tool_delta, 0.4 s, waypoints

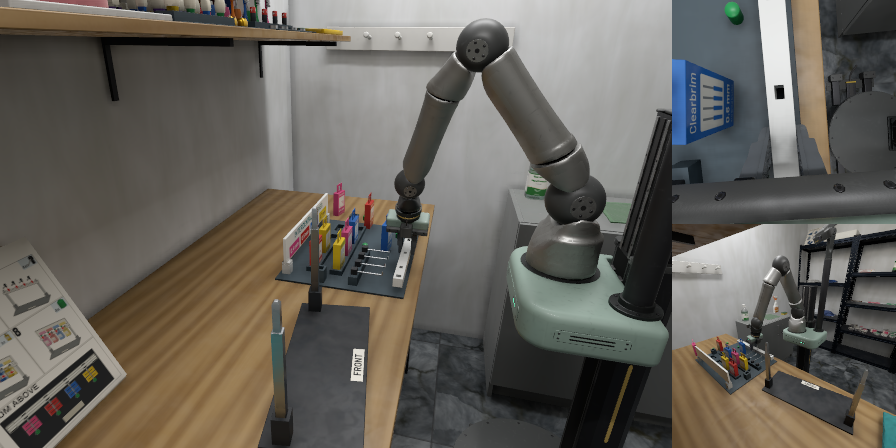R 208 538 1126, 8 96 28, 96 0 -26, 23. Base. Camera 573, 0 38 92, 100 -1 0

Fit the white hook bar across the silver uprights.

R433479362501501498490 B500500500
